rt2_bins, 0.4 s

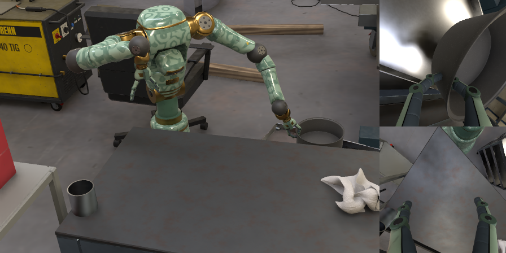R 370 -231 1101, 0 0 -100, 0 100 0, 83, tips 0 -50 96, 0 49 97. L 308 472 649, 18 43 -88, 35 81 47, 0, tips 0 6 96, 0 -4 96. Camera 1826 -772 1898, -77 37 -52, 47 88 -7

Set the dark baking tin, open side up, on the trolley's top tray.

0 128 128 98 128 128 128 0 128 128 128 128 128 128 128 128 98 128 128 128 255 128 128 128 128 128 128
